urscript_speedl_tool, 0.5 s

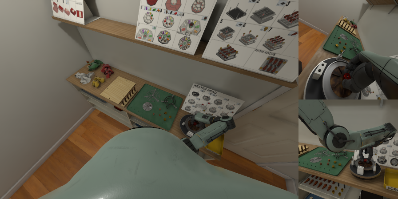R 401 837 312, 0 100 0, -67 0 75, 19, tips 20 36 148, 31 73 150, 8 74 150, -13 51 68. Base. Camera 1807, 0 83 56, 100 0 0

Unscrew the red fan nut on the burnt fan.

speedl(in_tool([0.001, 0.002, -0.001, 0.00, 0.00, 0.48]), a=5)
rq_move(207)
set_thumb([-0.001, -0.031, 0.008])
set_index([0.003, 0.015, 0.004])
set_middle([0.001, 0.013, 0.004])
set_ring([0.000, 0.000, 0.000])
set_base([0.000, 0.000, 0.000])
